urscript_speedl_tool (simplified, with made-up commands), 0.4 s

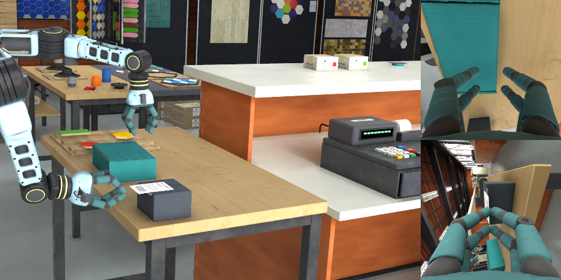R -216 522 1553, 87 17 46, -16 98 -8, 0, tips 19 -6 130, 19 7 130, -19 5 131, -19 -8 130. L -206 454 1984, 5 100 2, 92 -5 38, 38, tips 19 27 131, 19 -27 132, -19 -27 132, -19 27 131. Base. Camera 581, 1 24 97, 100 -4 0

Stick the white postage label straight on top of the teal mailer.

right: speedl(in_tool([-0.002, -0.007, 0.033, 0.00, 0.00, 0.00]), a=5)
right: rq_move(254)
right: set_thumb([0.000, 0.000, 0.000])
right: set_index([0.000, 0.000, 0.000])
right: set_middle([0.000, 0.000, 0.000])
right: set_ring([0.000, 0.000, 0.000])
left: speedl(in_tool([0.000, 0.000, 0.000, 0.00, 0.00, 0.00]), a=5)
left: rq_move(185)
left: set_thumb([0.000, -0.015, 0.000])
left: set_index([0.000, 0.017, 0.000])
left: set_middle([0.000, 0.015, 0.000])
left: set_ring([0.000, -0.016, 0.002])
set_base([0.000, 0.000, 0.000])
